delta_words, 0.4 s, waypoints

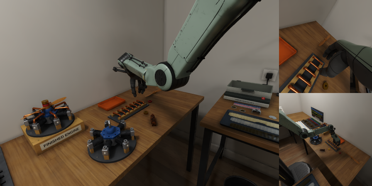R -28 364 899, -1 100 -1, 56 1 83, 47, tips 20 23 149, 31 89 150, 8 89 150, -13 48 79. Base. Camera 475, -2 38 93, 100 5 0

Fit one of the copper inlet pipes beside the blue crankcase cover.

R right 12 down 36 away 36 tipaway 1 cw 7 open 1t500500500m500500500r500500499 B500500500
